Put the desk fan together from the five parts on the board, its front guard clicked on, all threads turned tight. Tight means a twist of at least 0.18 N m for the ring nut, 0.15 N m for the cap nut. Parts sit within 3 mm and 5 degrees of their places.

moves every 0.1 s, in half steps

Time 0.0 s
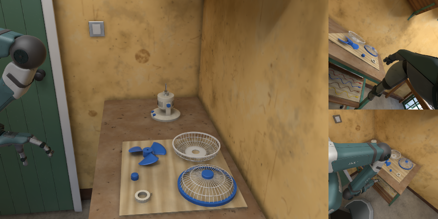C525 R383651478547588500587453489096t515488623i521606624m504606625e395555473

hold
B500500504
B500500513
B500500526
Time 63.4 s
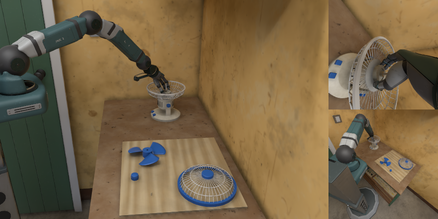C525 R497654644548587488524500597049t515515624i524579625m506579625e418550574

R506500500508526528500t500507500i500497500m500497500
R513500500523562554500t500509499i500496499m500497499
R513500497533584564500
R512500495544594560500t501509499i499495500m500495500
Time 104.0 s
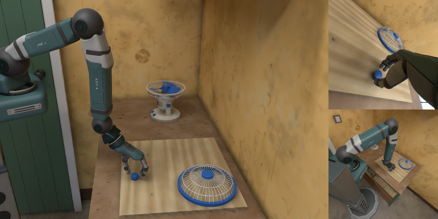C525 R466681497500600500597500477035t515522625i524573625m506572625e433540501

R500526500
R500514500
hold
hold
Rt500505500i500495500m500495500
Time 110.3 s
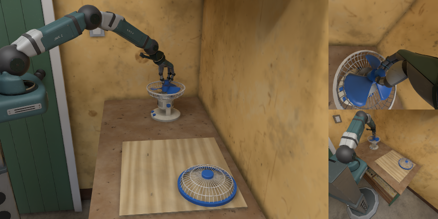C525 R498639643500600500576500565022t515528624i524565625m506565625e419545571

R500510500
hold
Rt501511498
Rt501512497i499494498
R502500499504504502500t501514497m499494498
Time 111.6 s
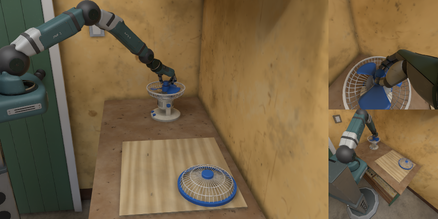C525 R498639642493587548600504508028t515525625i524568626m506567625e419540568

R498496510447426456500
R496496511439414450500m500501500
R493496511438410445500
R491500511438408445500m500500501
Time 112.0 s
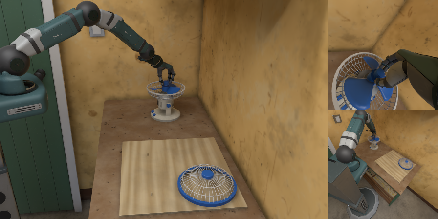C525 R498639643511599507574487566031t515523625i524569626m506570625e418541569

R488502510438408445500i500501500
R488504508439410447500t500505500i500495500m500496501
R490504503447418450500t501505499i500497499m500499499
R491504502459438461500t501509498i499495499m500496498
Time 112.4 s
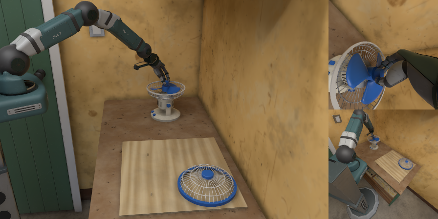C525 R497640643548587486522504598026t515527624i524568625m506568625e416541572

R497500500492488494500t500503499m500498499
R504496499526540525500t500508498i499494499m500495499
R510496497550574546500t500513497i499492498m500493498
R512496492558588553500t502515496i499492498m500493498
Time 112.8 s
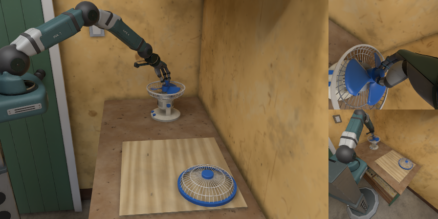C525 R497640643528596493549492587022t514528624i524566625m506566625e416542571

R511496491562592555500
R509498489562592555500t502513497m500493498
R508500488564592553500t502512497
R505502488564590553500t501509498i499494499m500495499
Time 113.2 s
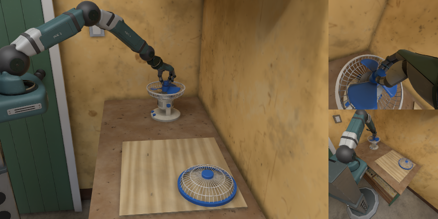C525 R497640643497595530594493534022t515529624i524566625m506565625e418541569

R504502489557580548500t500503499i500498499m500499499
R502502490544560536500t500499500i500501500m500502500
R502500496508512506500t501497500i500504500m500504500
R501496504472462477500
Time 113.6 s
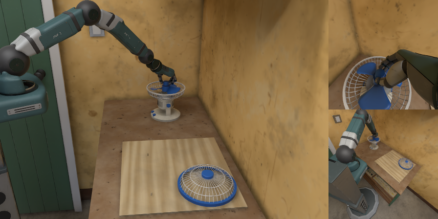C525 R498640642493587549600504508028t514525624i524569625m506568625e419540568

R498496510448428458500m500502500
R495496512439414450500
R493498511436408447500
R491500511438408445500t500499500
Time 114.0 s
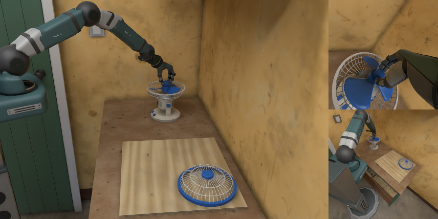C525 R498639643506599512580488558029t514525624i524570626m506569625e418541569

R489502509438408445500
R488502508439410444500t501504501i500495500m500496501
R488504505446418449500
R491504502459438461500t501504500m500496500
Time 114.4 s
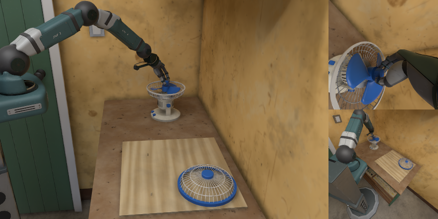C525 R497639643544589487527501596026t515526625i524568626m506567626e416541572

R499502498492490494500t500503498i499499499m500500499
R506498498525540526500t500508497i499497499m500498498
R510496497549574548500t500510497i499496498m500497498
R510494494558588553500t501512497i499494498m500495498
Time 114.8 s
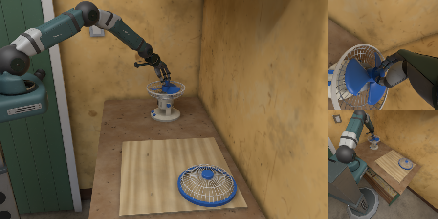C525 R497640643528596492549493587023t515529624i524567625m507567625e416542571

R512496492562592555500m500494498
R511498491564592553500t501511497i499494499
R508500488564592553500
R507502486563590552500t501509498i500495499m499496499
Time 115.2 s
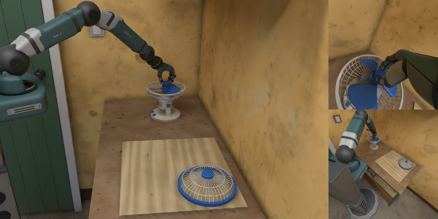C525 R497640643499597524590491542022t514529624i524567625m507567624e418541569

R505504488557580548500t501503500i500498500m500499500
R502502490544562536500t500499500i500501500m500501500
R500500497508512506500t501499500i499503500m500503500
R500496506472460477500m500502500
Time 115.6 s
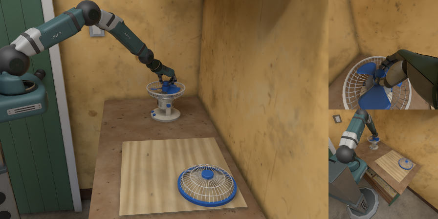C525 R498640642493587549600504508027t514526624i524568625m506568624e419540568

R498494510447426456500
R496496511439414450500
R493498511436410447500i500499500
R491500511438408445500t500501499
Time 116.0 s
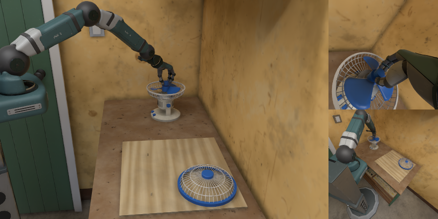C525 R498639643510599507574488566027t515526624i523569625m506569624e418541569

R488502510438408445500t500500499
R488504508440410446500t500502500i501496500m500497501
R490504503446418449500i501500500
R491504502459438461500i500501500m500496501
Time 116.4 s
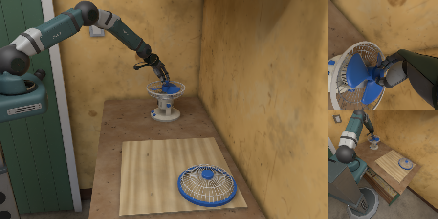C525 R497640643548586486521504598026t515527624i524568625m506567625e416541572

R498500501492488494500i499498499m500500499
R504498499525540526500t501508498i499494499m500498498
R510496497550574546500t501509498m500497498
R510496494560588554500t501507498i500497499m500498499
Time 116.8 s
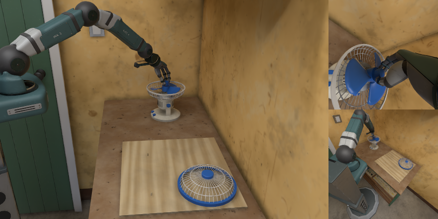C525 R497640643528596493549492587023t514528624i524566625m507567625e416542571

R511496491562592555500t502508498i499496499m500497499
R511498491562592555500t502509498i499495499m500496499
R508500488564592553500t503510498i499493499m500495499
R505504488563590552500t502508498i499495499m500497499
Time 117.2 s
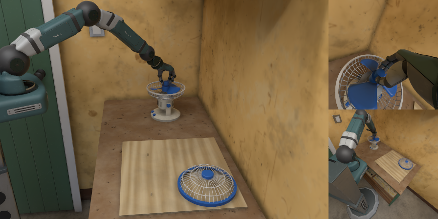C525 R497640643496595530594493534023t515528624i524567626m507566624e418541569

R504504489557580546500t501503499i500498499m500499499
R502502490547566539500t500499500i500501500m500502500
R502502493528538523500t500498500i500503500m500503501
R502500496511516509500
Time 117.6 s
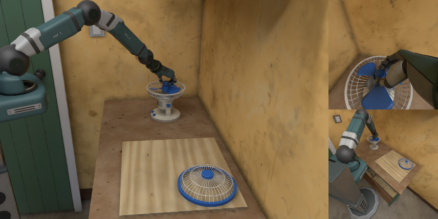C525 R498640642493582557599511497027t514526624i524569626m507568625e419540568

R502500499m500501500
hold
R500500500496494495500
R500498506480472483500
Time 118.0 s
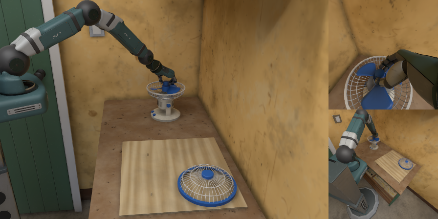C525 R498640642493583555600509499029t514525624i524570626m507569624e419540567

R499496508460446469500t501501500
R498496510445424455500
R496496511440414449500
R493496511436410447500
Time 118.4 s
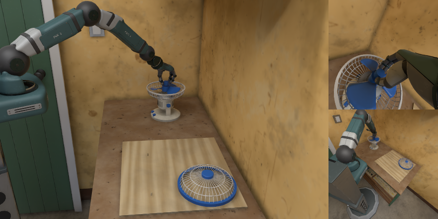C525 R498640643503598518585488551028t515526624i524570626m507569624e418541569

R491498511436408447500
R488502510438408445500
R488504508440410446500t500503501i500495500m500497501
R490504503446418449500
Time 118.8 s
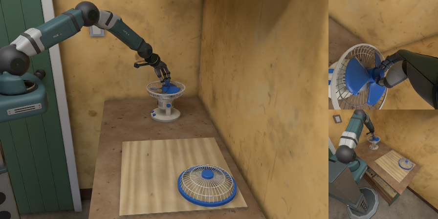C525 R497640643539591488533498594026t515527624i524568626m507568625e416542571

R491504502459438461500m500497501
R497502500492488494500t500504498i499498499m500500499
R506498498525540526500t501510497i499495498m500498498
R512496495550574546500
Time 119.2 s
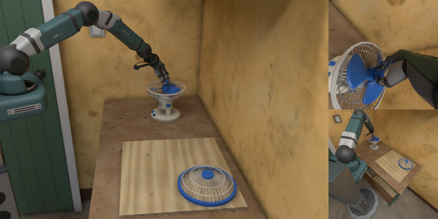C525 R497640643538592488534498594024t515528624i524567625m507567625e416542572

R510496494558588553500t502511497i499494498m499495498
R509496492562592555500t502512497
R509498492562592555500t502512497i499493499m500494499
R508500488564592553500
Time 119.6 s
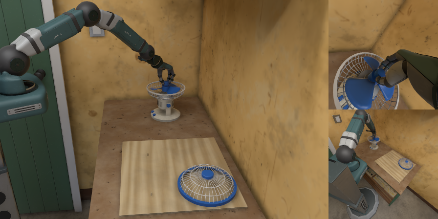C525 R497640643502598518586489550022t514529624i524567625m506566624e418541570

R505502488563590552500t502509498i499494499m500496499
R504502489557580546500t501503499i500498499m500499499
R502502490544562536500t500499500i500501500m499502500
R502498496508512506500t501498500i500503500m500503500
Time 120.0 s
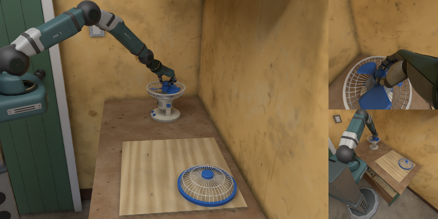C525 R497640642493584553600508502025t513527624i524568626m506567624e419540568

R501496504472462477500
R499494511448428458500m500501500
R495496512439414450500
R493498511436410447500m500499500
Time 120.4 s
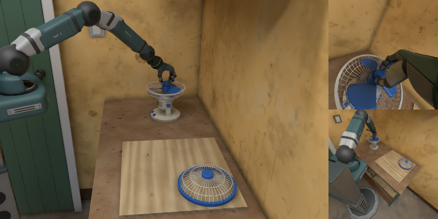C525 R498640643500597523590490543028t514526624i524570626m506569624e418541569

R491500511438408445500
R489502509438408445500
R488504508439410444500t501503500i500495500m500497501
R488504505444418450500t501502500i500498500m500501501
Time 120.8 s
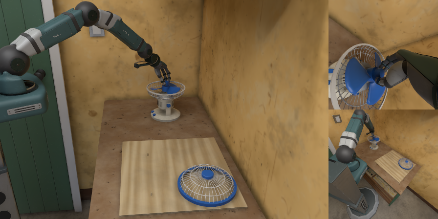C525 R497640643540591488533498594026t515527624i524568626m506567625e416542571

R491504502458438463500t501507499i499496499m500498500
R499500498492488494500t501512497i499495498m500496498
R506498498526540525500t500511497
R510496497550576546500t500512497i500494499m500494498
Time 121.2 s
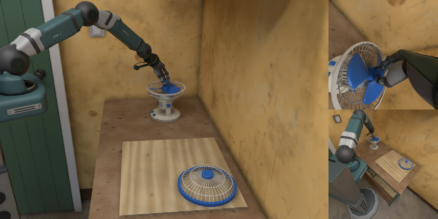C525 R497640643538592488534498594023t515529624i524567625m506567625e416542572

R512494495558588553500t500512497
R512496492562592555500i499494499m500493498
R511498491564592553500t501512497
R508500488564592553500
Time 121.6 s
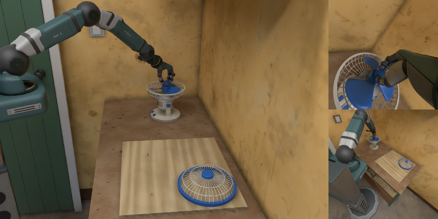C525 R497640643505599513581488557022t514529624i524566625m506566625e418541569

R507504486564590553500t501510498i499495499m500495499
R505504488556580547500t500503500i500498500m500499500
R502504490544560536500t500499500i500501500m500501500
R500500497508512506500t500498499i500504500m500504500
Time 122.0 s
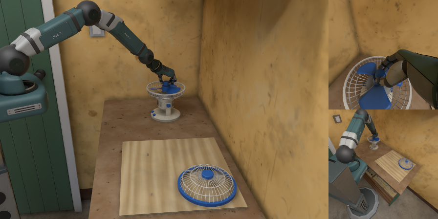C525 R498640643493585552600506504025t514527625i524566626m507567625e419540568

R500498506472462477500
R498494510448428458500m500502500
R496496511439414450500m500499500
R493496511436410447500m500499500
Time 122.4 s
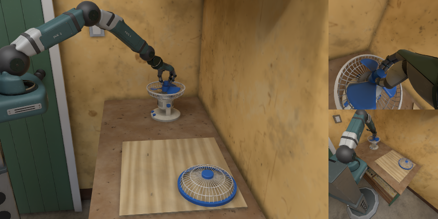C525 R498640643503598518585489551029t514526623i524570626m507569625e418541569

R491500511438408445500t501499500
R488502510436408444500t501498501m500501501
R488504508438410445500t501502501i500495500m500496501
R490504503444418450500
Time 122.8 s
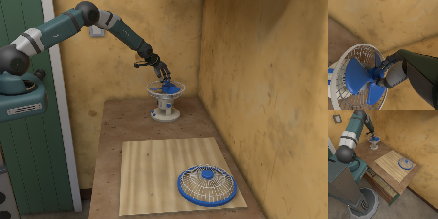C525 R497640643534593490540495592029t515525624i524569626m507569625e416542571

R491504502459438461500t500504500
R497502500493488492500t501503499i499498499m500498499
R504498499526540525500t501509498i499495499m500497498
R510496497549576548500t502513496i499493498m500494497
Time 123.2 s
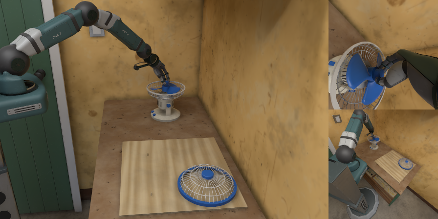C525 R497640643539591488534498594024t515527624i524566625m507567625e416542572

R512496492560588554500
R511496491562592555500t502513497i499493498m499492498
R509498489562592555500
R508500488564592553500i499492498
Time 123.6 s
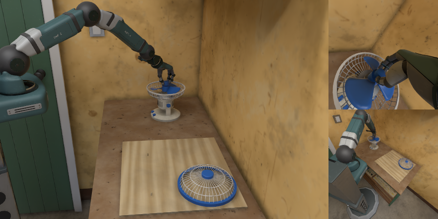C525 R497640643502598518586489550022t515528624i524566626m506565625e418542569

R505502488564590553500t501509498i499494498m500495498
R504502489557580546500t500503499i500498499m500499499
R502502490544560536500t500499500i500501500m500502500
R500498497508512506500t501498499i500504500m500504500
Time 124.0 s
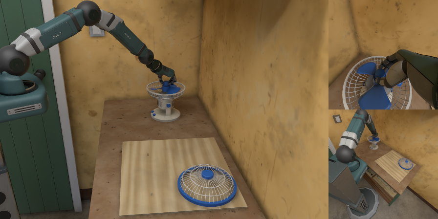C525 R498640642493584553600507502025t513526624i524567625m506566625e419540568

R500496506472462477500
R498496510448428458500t501499500m500503500
R496496511439414450500
R493496511436410447500i500501500
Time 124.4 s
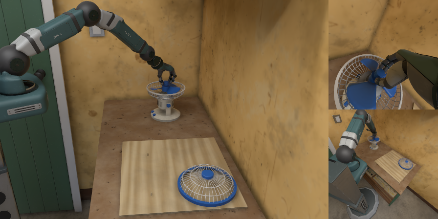C525 R498640643503598517585489551030t515525624i524570625m506569625e418541569

R491500511438408445500
R488502510438408445500t501499500
R488504508439408444500t501504500i499495500m500496500
R488504505446418449500
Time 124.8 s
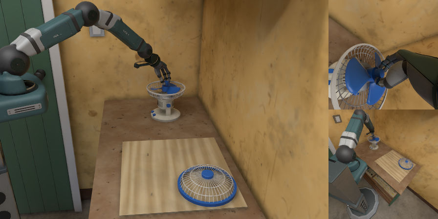C525 R497640643540591488533498594027t515526624i524568625m506568625e416542571

R491504502459438461500i500495500
R499500498492488494500t500501500i500499500m500501500
R506498498525540526500t500507498i499497499m500498499
R510496497550576546500t500512497i499494498m500495498
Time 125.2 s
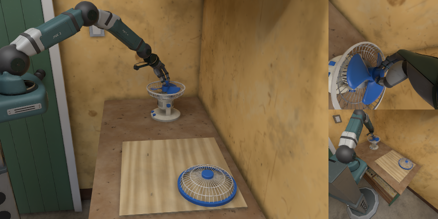C525 R497640643538591488534498594024t515528624i524567626m506567625e416542572

R513496494560588554500t501511497
R512496492562592555500t501508498i499496499m500496499
R509498489562592555500t501509498i499496499m500495499
R508500488564592553500t501510497i499495498m500495498
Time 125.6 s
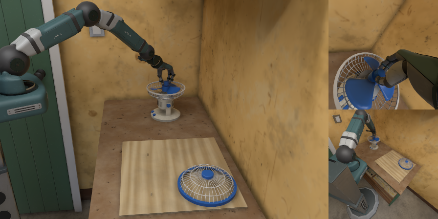C525 R497640643502598519586489550023t515529624i524567625m506566625e418541570

R507502486563590552500t501508498i499496499m500496499
R505504488556580547500t500503500i500499500m500499500
R502504490547566539500t501499500i500501500m500502500
R500502494528540523500t501498500i500502500m500503500
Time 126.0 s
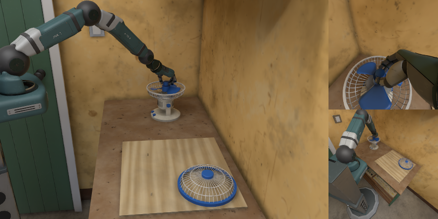C525 R498640642493583555600509499026t514526624i524567625m506567624e419541568

R500500497512516508500i500502500m500503500
Rm500501500
R502500499500500500500
hold
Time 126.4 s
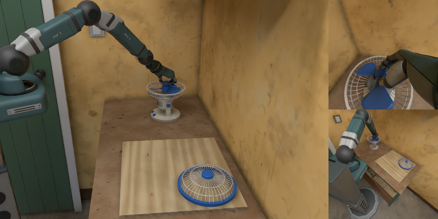C525 R498640642493582557599511496029t515525624i524569625m506569624e419540567

R500500500t500501500
R498500501496494498500
R498498504480472483500t500502499
R499496508461446467500
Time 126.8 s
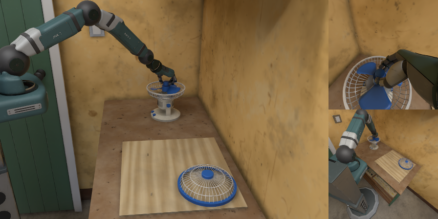C525 R498640642493587549600504508028t515526624i524569625m506569624e419540568

R499494511445424455500
R496494511439414450500t500501500
R493498511436410447500
R491500511438408445500
